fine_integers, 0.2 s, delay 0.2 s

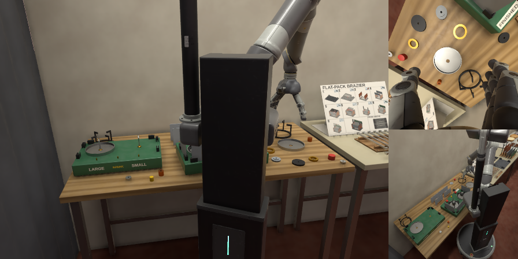R 563 -112 191, -1 1 -100, 41 91 0, 152, tips 0 -91 176, 30 88 178, 0 89 178, -30 89 178. Base. Camera -921 -193 656, 87 35 -36, 36 -93 -3
56332,-11246,19097,-6590,-30618,-81,15230,0,-9057,17616,3034,8830,17788,0,8876,17819,-3034,8853,17804,0,0,0

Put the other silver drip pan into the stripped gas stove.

58120,-14558,11528,-5845,-30874,-36,15230,0,-9049,17623,3034,8822,17795,0,8882,17813,-3034,8793,17803,-1,0,1
